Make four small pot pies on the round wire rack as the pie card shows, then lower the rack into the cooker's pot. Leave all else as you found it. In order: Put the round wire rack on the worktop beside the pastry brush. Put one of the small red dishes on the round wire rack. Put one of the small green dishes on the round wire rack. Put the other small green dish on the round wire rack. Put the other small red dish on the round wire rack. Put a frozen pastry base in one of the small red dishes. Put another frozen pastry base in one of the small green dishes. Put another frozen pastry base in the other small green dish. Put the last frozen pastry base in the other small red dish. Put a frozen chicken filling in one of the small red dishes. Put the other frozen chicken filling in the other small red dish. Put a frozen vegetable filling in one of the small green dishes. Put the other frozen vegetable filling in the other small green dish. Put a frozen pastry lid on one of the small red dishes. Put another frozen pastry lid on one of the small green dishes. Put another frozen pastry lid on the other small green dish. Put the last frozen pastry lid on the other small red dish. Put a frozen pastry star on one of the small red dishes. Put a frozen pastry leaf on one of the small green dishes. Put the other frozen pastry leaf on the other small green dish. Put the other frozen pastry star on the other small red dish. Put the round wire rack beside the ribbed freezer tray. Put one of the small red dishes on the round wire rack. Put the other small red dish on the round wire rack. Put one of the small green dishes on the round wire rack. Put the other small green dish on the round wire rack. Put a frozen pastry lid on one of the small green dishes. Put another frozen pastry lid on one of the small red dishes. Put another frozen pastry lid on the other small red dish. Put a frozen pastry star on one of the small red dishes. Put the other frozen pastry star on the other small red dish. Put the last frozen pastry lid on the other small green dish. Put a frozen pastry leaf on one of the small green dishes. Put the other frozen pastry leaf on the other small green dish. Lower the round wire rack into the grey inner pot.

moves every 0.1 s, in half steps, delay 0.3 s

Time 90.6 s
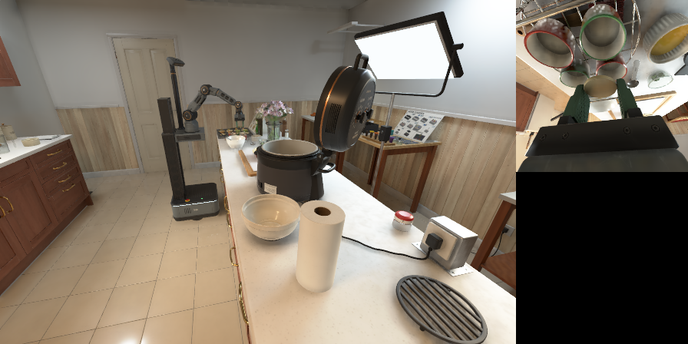C524 R461610756505594467599500517045e385530792

hold
hold
R500500500
hold
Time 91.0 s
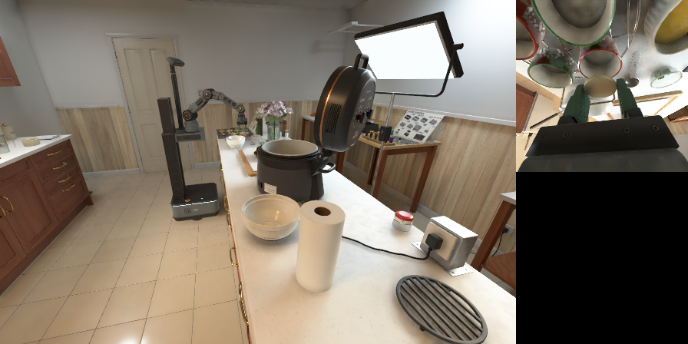C524 R465616748505594466599500516045e388535789

R502508500
R502516502
R502524502
R500526502
R500522502
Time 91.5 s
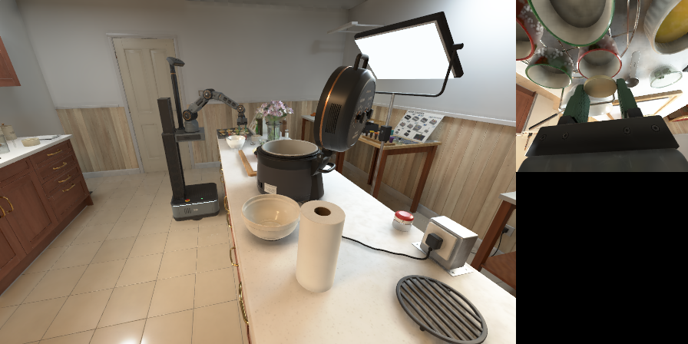C524 R465617748505594466599500516045e389536789

R500516500500500500515
R500508500
hold
hold
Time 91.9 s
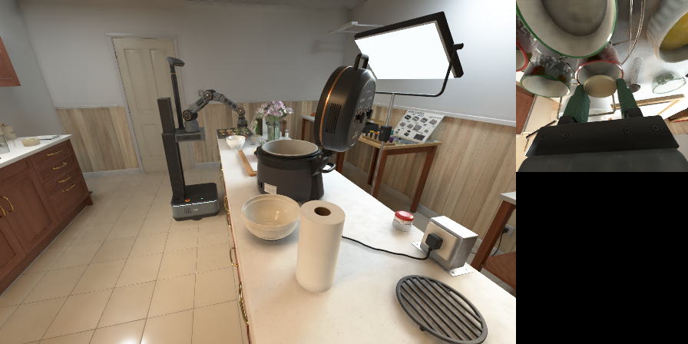C524 R465622748505594466599500516045e390537789

hold
hold
R500496500
R498474502
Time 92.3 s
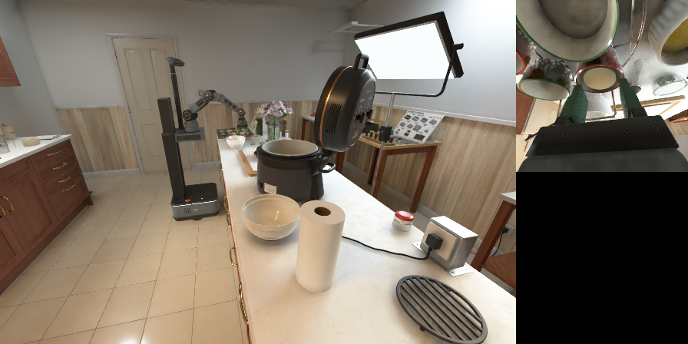C524 R465622748505594466599500516060e390537789

R498452511502498500500
R492442538506498501500
R485446567509498503509
R481462592511498502500
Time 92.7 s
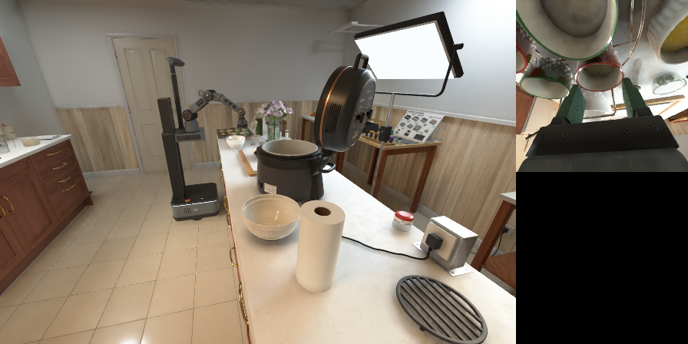C524 R465619749506594466599500516060e389535790

R478480603515498504500
R477496607515498504500
R477506609515498504500
R475510609515498504500
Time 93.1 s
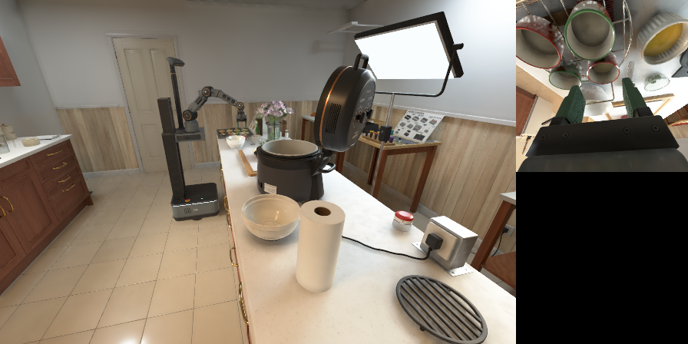C524 R462609764505596473598500518069e383527797

R475514609515498504500
R477518609515498504500
R477522607515498504500
R478530605515498504500
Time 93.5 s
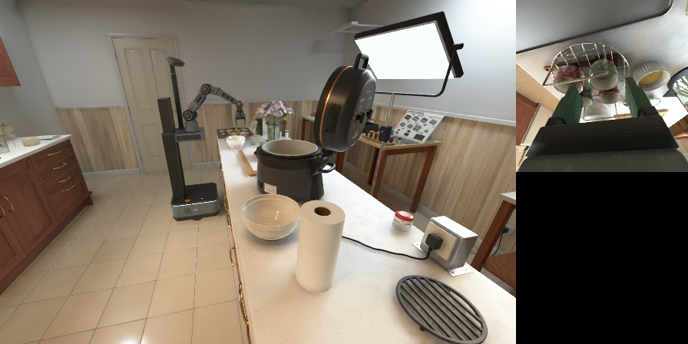C524 R457610787503598483598500519069e379523804

R478538601515498504500
R480550592514498502500
R484560578512498502500
R488562553
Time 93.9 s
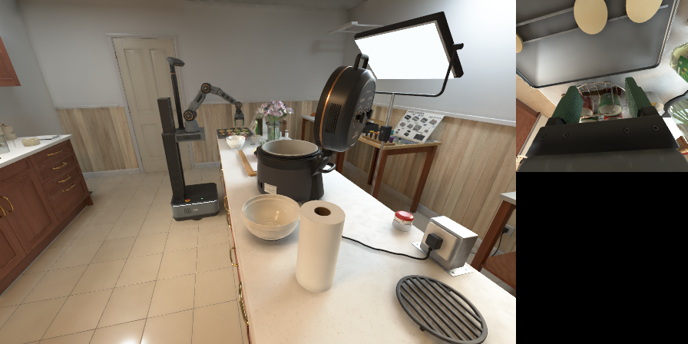C524 R453615809501600493598500521069e379523811

R494554527504498501500
R497532509
hold
R500500500
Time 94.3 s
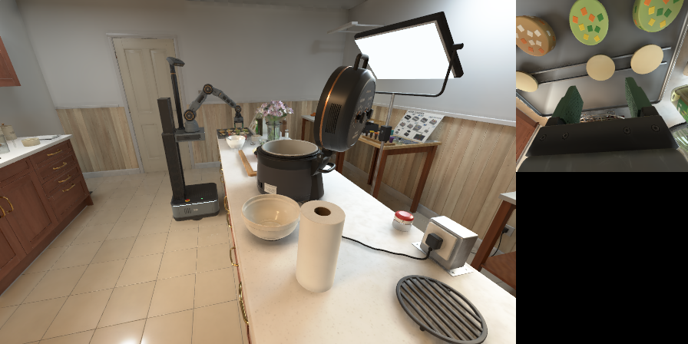C524 R450627823500600499598500522069e383526815

hold
R500502500498502498500
R501508496487502496500
R501514494475500494500
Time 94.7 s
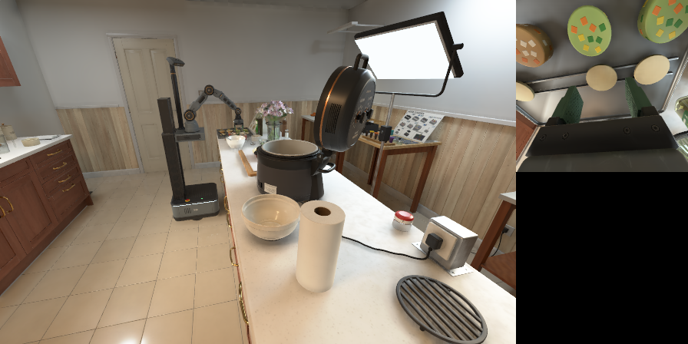C524 R449630824500600500597500522069e383527815

R501516494468500493500
R501516492468500493500
R501520492468500493500
R501524494472500492500
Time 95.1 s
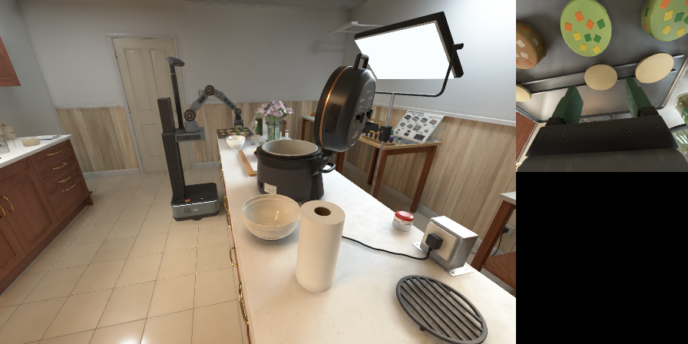C524 R450632823503599485598500522069e384528818

R502522498483500495500
R502514498
R500510498498500500500
R500508500
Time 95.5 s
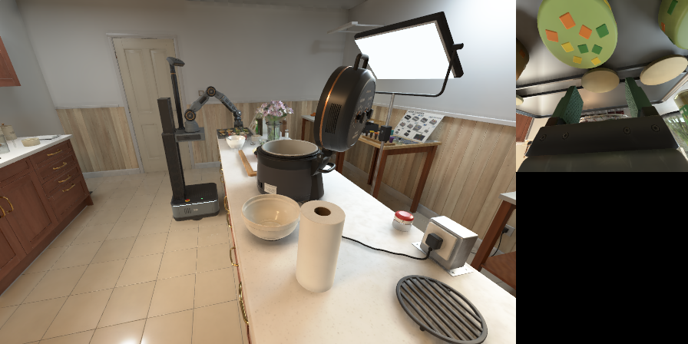C524 R450637822508594467598499522069e386531823

hold
hold
R500500500500500500474
hold
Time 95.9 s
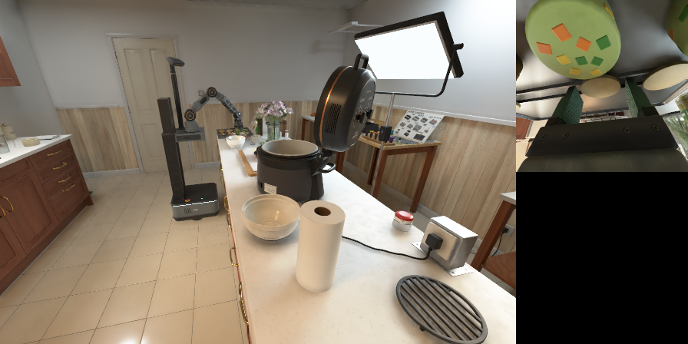C524 R450639822508594467598500522069e387532823

hold
hold
hold
hold
R500496500
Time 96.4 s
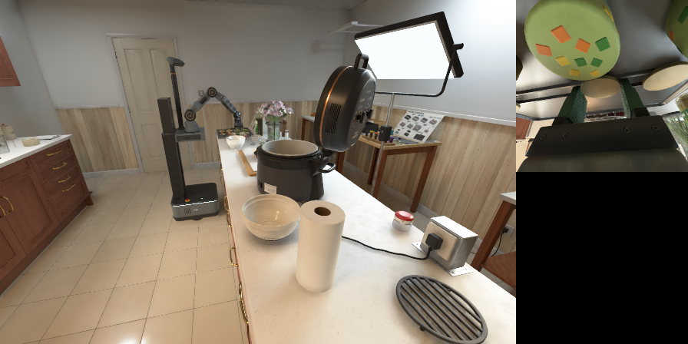C524 R450639822508594466598500522053e387532823

R500480498
R501460494
R504440477
R507428458
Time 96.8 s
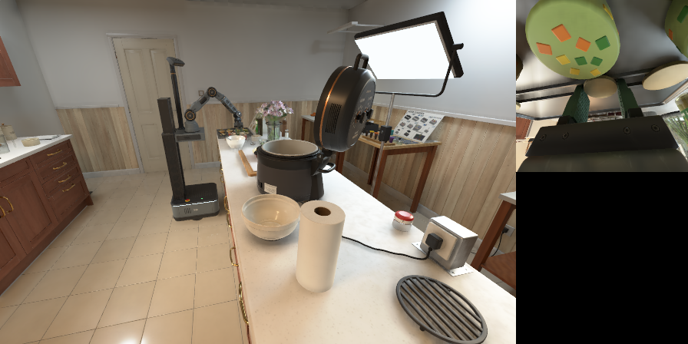C524 R450637822508594466598500522046e386531823

R512426435
R516432422500498500500
R520438414
R520444410
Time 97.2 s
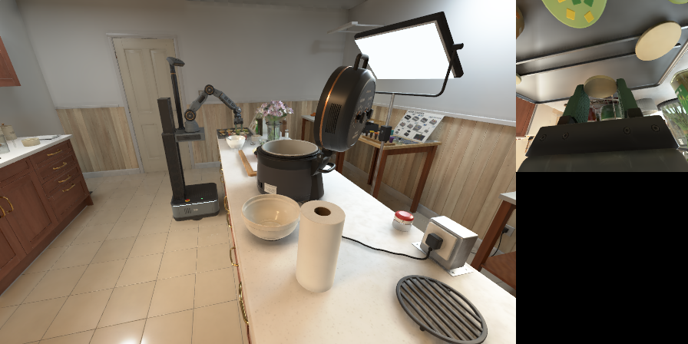C524 R451623813508594467598500522045e381525818

R519448406
R521454405500498500500
R522464401
R521478401
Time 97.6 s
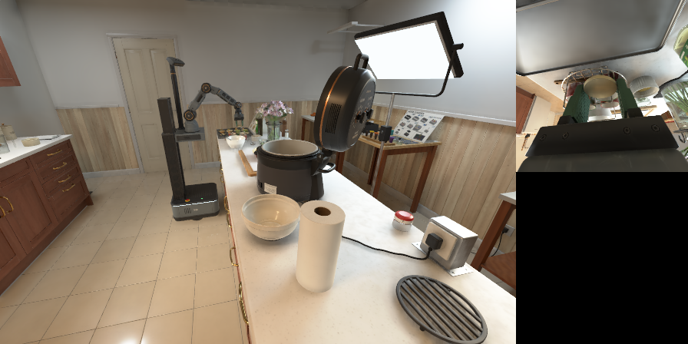C524 R455611794508594467597500523045e377522809

R518508410498498500500
R516536426
R511552456
R505548483500500500500
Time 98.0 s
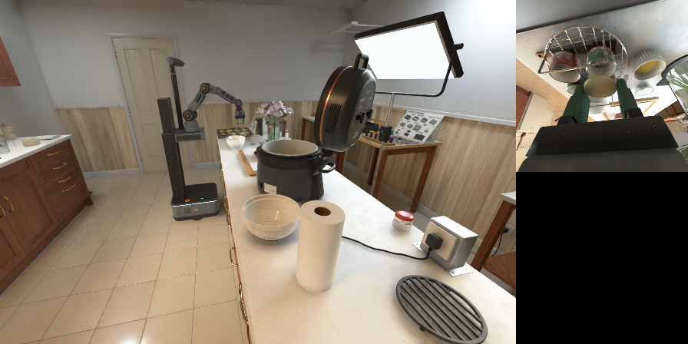C524 R460607774509594467597500524045e379523801

R500530498
R500510500
R500502500
hold
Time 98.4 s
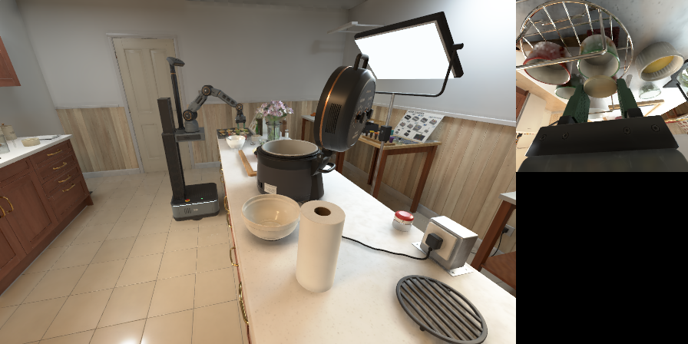C524 R461616768508594467597500525045e384528798

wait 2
R500508498
R501516496
R501524496
R501526496
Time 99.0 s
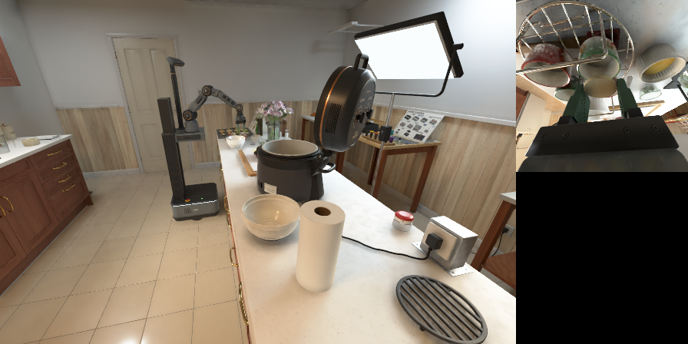C524 R461616768508594467597500525045e384528798

R500522498
R500514500500500500515
R500506500
hold
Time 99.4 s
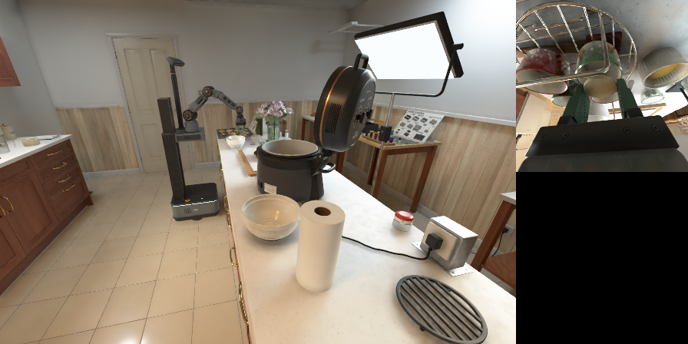C524 R461622767508594467597500525045e386530798

hold
hold
hold
R500496500
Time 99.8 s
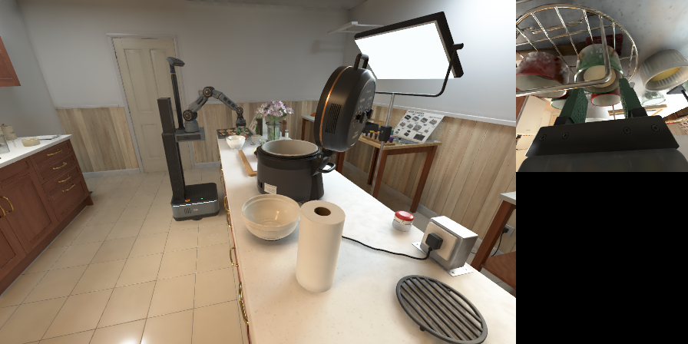C524 R461622767508594467597500525060e386530798

R498476502
R495454505
R479438518504500499500
R459436535508500501509
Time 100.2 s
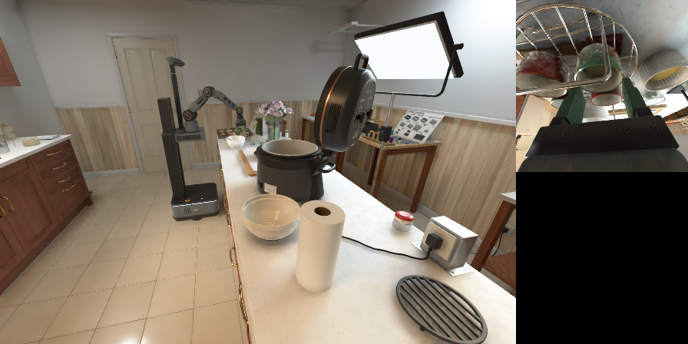C524 R461621767508594467597500525060e385529798

R440452552511500502500
R425476563513502504500
R420498568515502506500
R418510570515502506500
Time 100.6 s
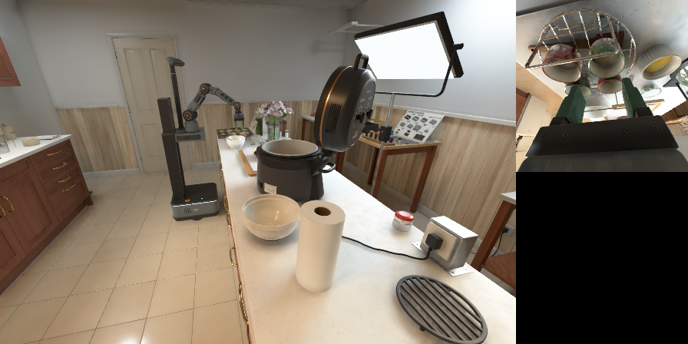C524 R453608774508595471597499525060e375520801

R420518570515502506500
R422524569515500504500
R422528569515500504500
R420532570515502506500
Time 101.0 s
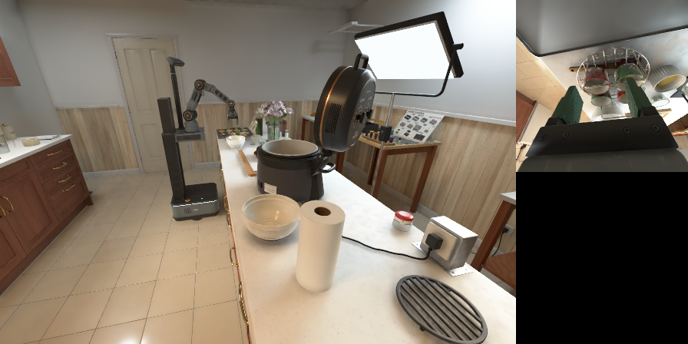C524 R437609789505598481597499523069e363513805

R422536567515502506500
R425542565515500504500
R431550560513500504500
R440554552511502504500
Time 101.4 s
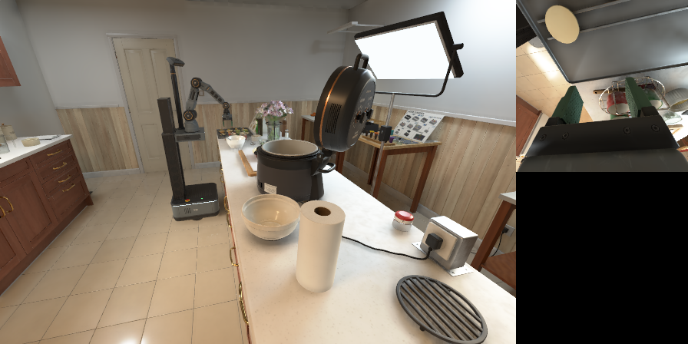C524 R420616803502600491597500522069e355510808

R459554535509502503500
R477548520506500501500
R489530508
hold
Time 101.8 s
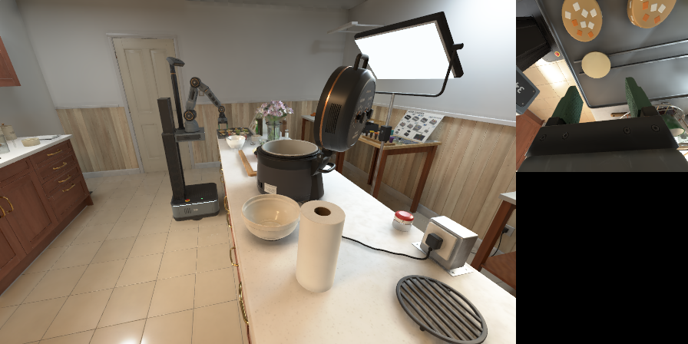C524 R408626814500600499598500521069e355510810

hold
R500500500
R502502500498500500500
R502508498488500498500
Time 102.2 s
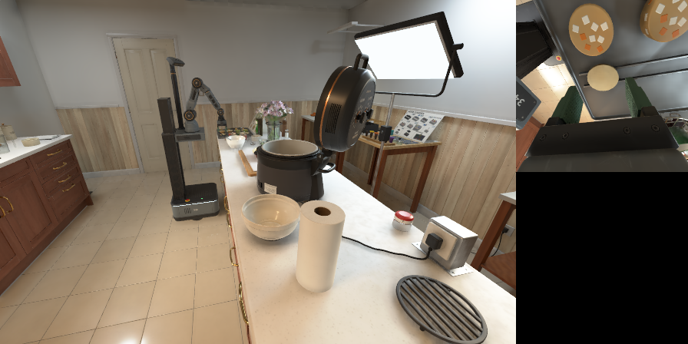C524 R406630815500600500598500522069e357511810

R503512495477500496500
R503516495470500493500
R503516493468500493500
R503520493468500493500
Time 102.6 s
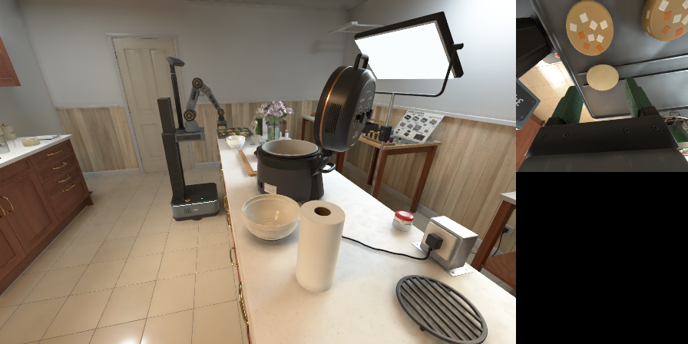C524 R407631814502600492598500522069e359511812

R505524493470502493500
R504522497481502493500
R502516500
R500510500
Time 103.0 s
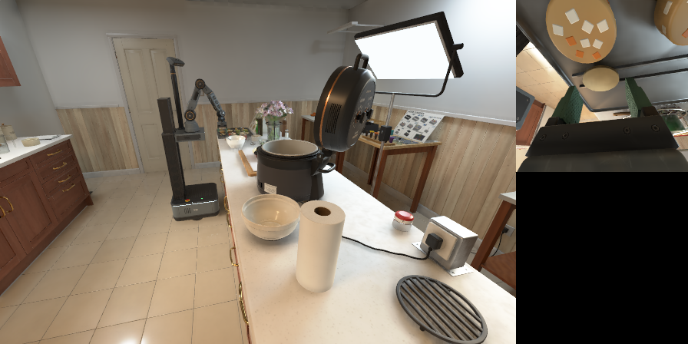C524 R407636813506595470598500522069e364514817

R500506500
hold
hold
R500500498500498500473
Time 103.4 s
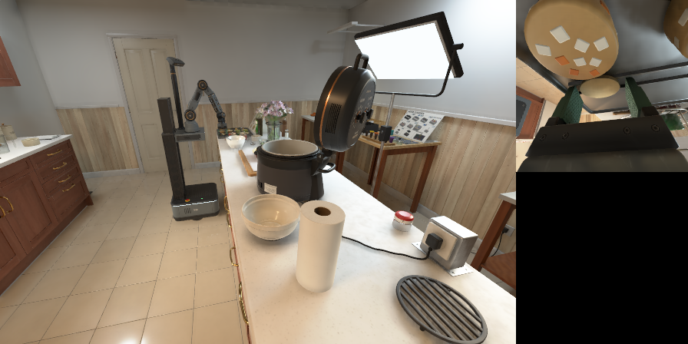C524 R408638813508594467598500521069e367516819

hold
R500500500500500500500
hold
hold
hold
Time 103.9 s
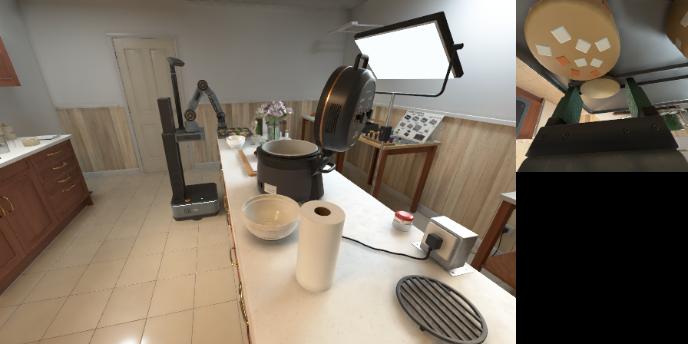C524 R408638813508594467598500522065e367516819

hold
hold
R500490500
R500470500
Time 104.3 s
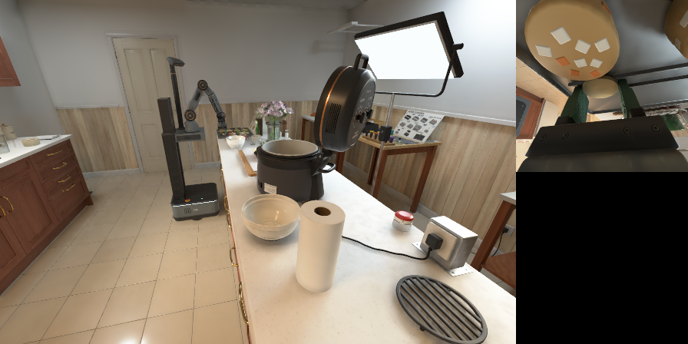C524 R408638813508594467598500522047e367516819

R500442498
R498420498
R498404498
R500394498
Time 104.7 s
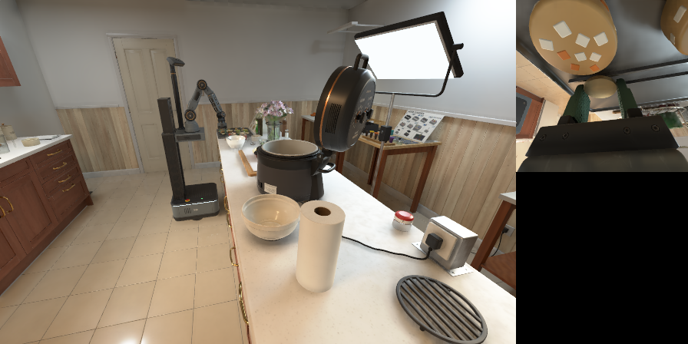C524 R408634813508594467598500522045e361513817

R508396487
R519402467500502502500
R531422440
R542448420
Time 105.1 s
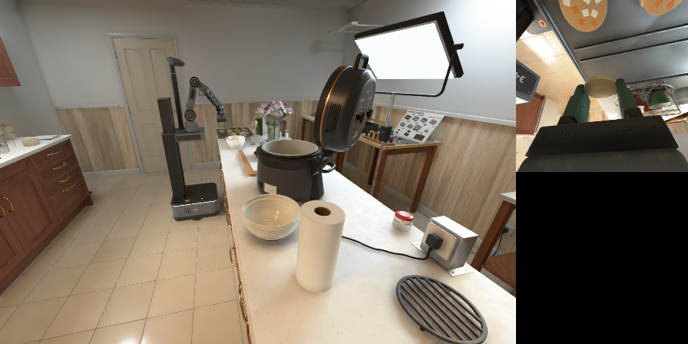C524 R408613812508594467598499522045e343507811

R548476407498502500500
R551496403498504500500
R553510402
R553518402
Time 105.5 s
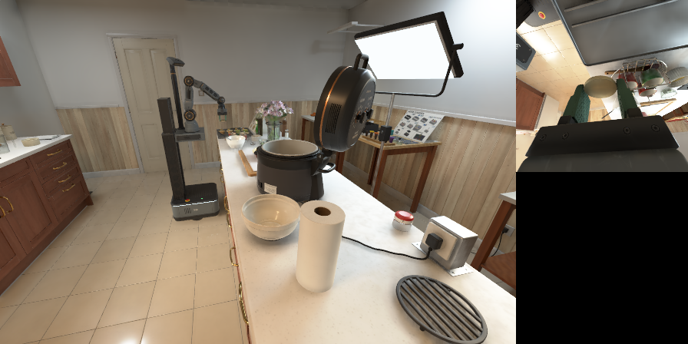C524 R415599799507594467598500521045e341507809

R551526401498502498500
R551530403
R551530405500504500500
R551532405
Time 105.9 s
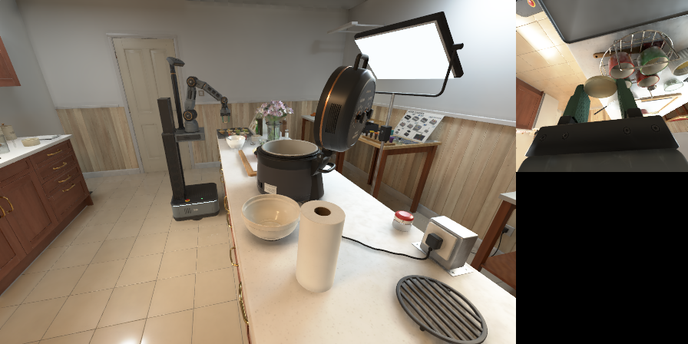C524 R425601779506594467598500519045e353509804

R550534407
R546536409498502498500
R538536425
R528536445
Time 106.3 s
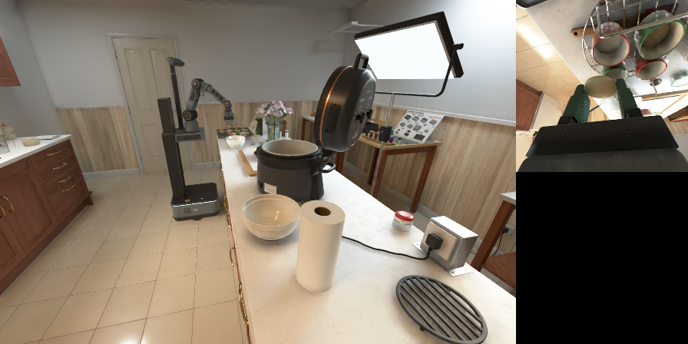C524 R436608759505594467599500517045e366516796

R517528467
R508516485
hold
hold
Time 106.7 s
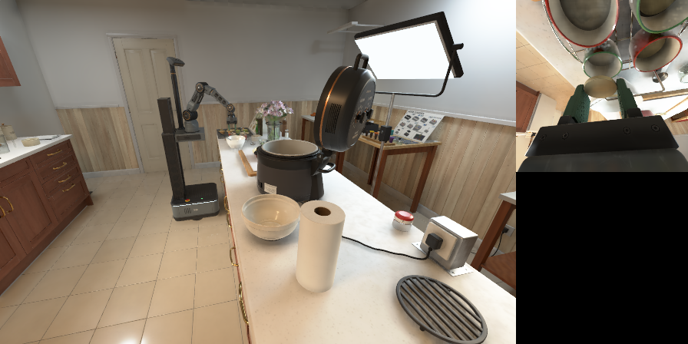C524 R442615745505594467599500516045e374522789

R500508502
R502516502
R500526502
R500528500
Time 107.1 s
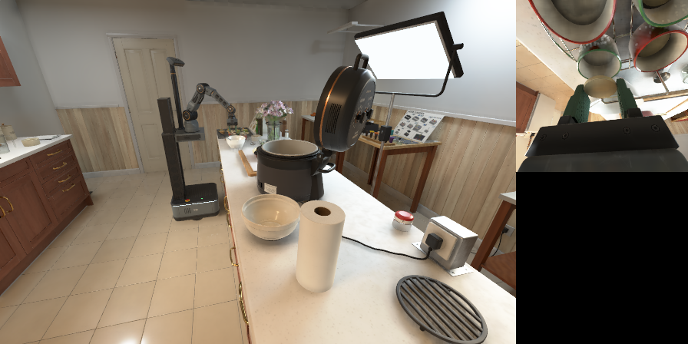C524 R443616744506594466599500516045e375523789

R500522500
R500514500500502500515
R500508500
hold
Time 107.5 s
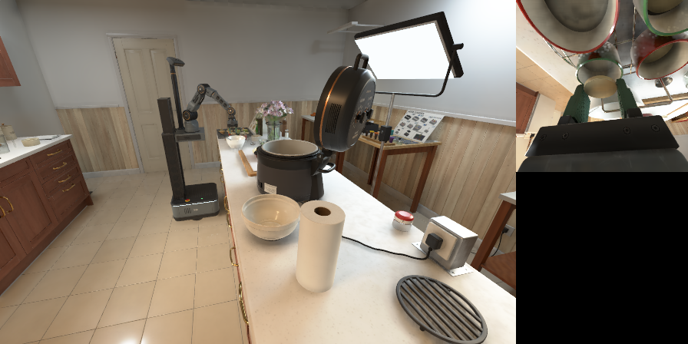C524 R443621744506594466599500516045e377525788

hold
hold
hold
R500496500
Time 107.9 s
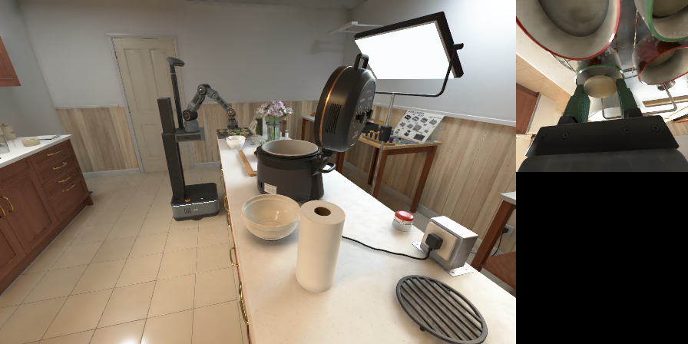C524 R443623744505594466599500516047e378525788

R501476504
R504452512
R512442537504498501500
R521446566509498503505
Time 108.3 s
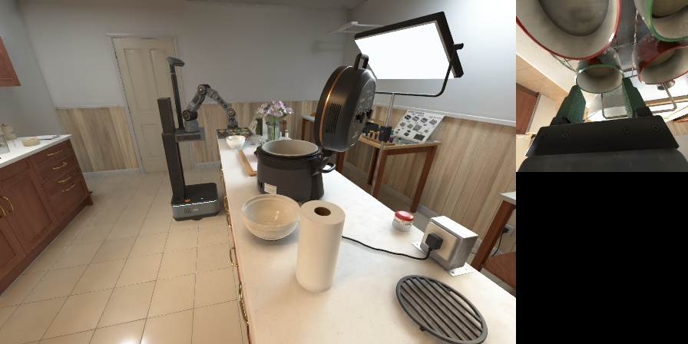C524 R443622744505594467599500516060e377524788

R529464589511498502500
R532480600512498502500
R533494604512498502500
R535500604512498502500
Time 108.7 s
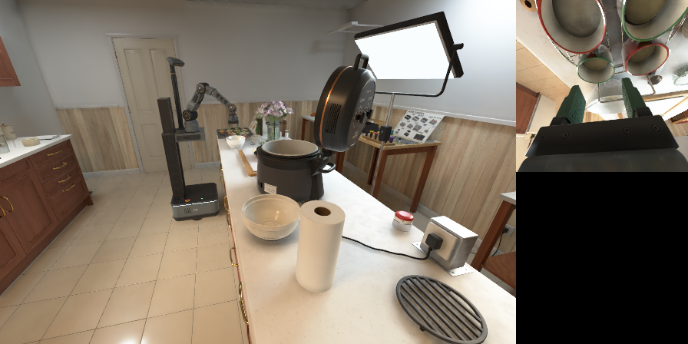C524 R446611754505595470599500516060e374521794

R533506604513498504500
R533510604513498504500
R533512604512498502500
R533514604514498502500
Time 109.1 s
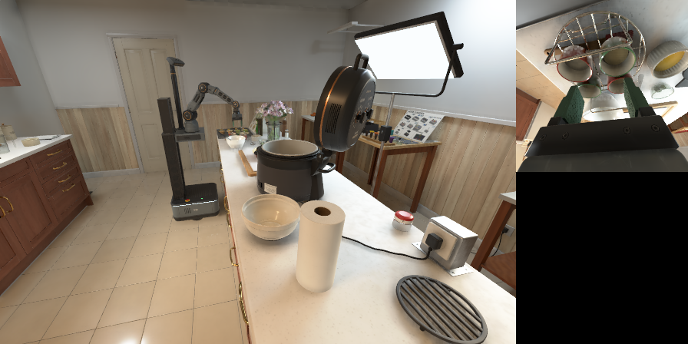C524 R454609776504598478598500518065e378522801

R535518602514496502500
R534524600512498502500
R532530600512498502500
R530534598512498502500
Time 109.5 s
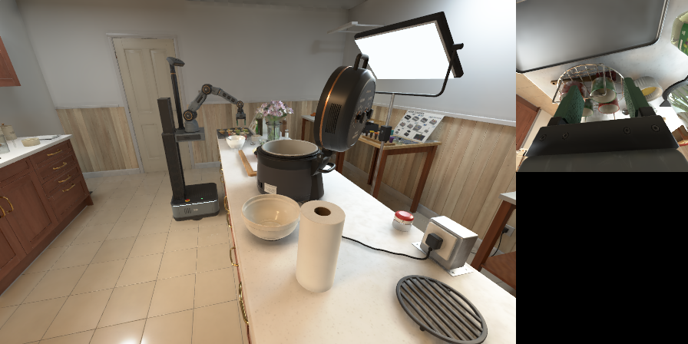C524 R461612798502599487598501519065e384527807

R529546589511498502500
R526556575510498500500
R519558552
R510550527504500499500
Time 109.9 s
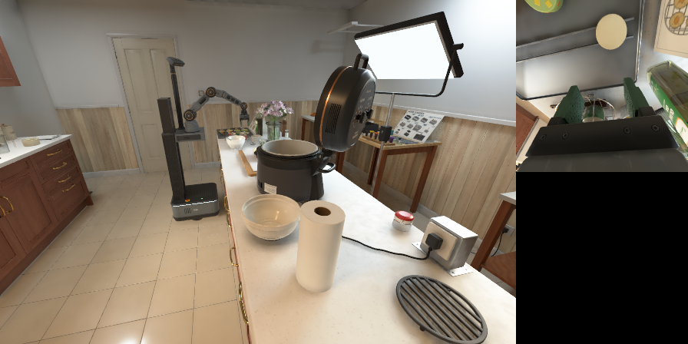C524 R468618819500600496598501521065e391535815

R504532510
hold
hold
hold
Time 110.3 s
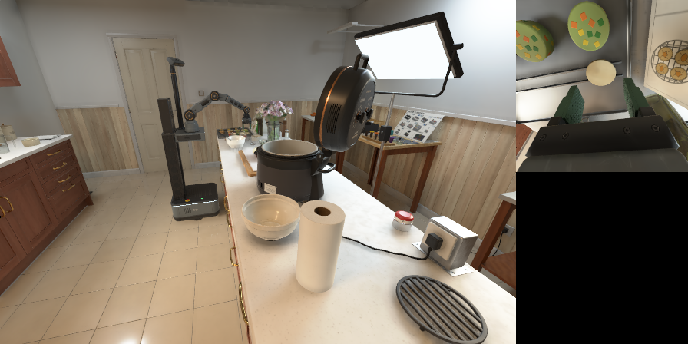C524 R471630828500600499598500521065e396542818

hold
R500508498488500498500
R497514496473500494500
R495518497466500491500
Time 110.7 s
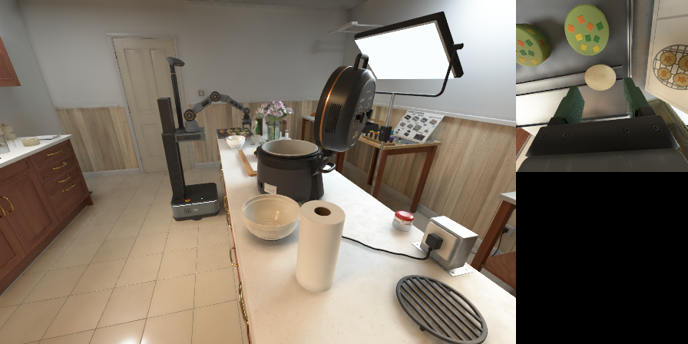C524 R471630828500600500598500521065e396542818

R497518496466500491500
R499522496468500493500
R500524498475500494500
R500520498485500496500
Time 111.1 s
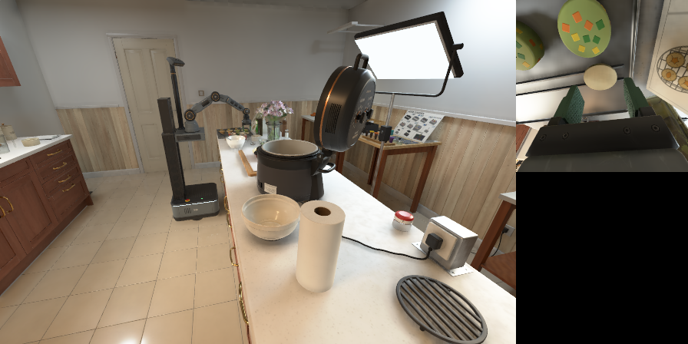C524 R470633827504598481598500522065e396543822

R500516498
R500512500
R500508500
hold
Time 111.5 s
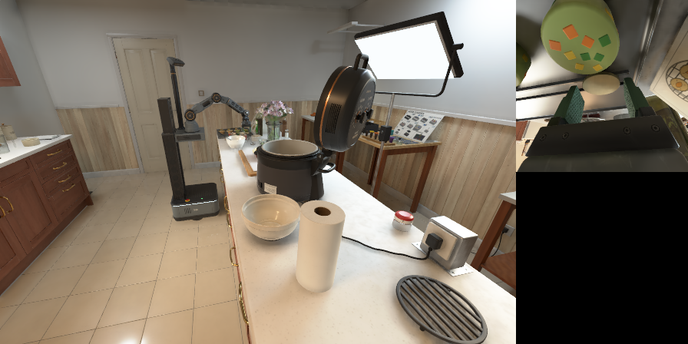C524 R470638827507594467598500522065e397546826

hold
hold
R498502502500500500478
hold
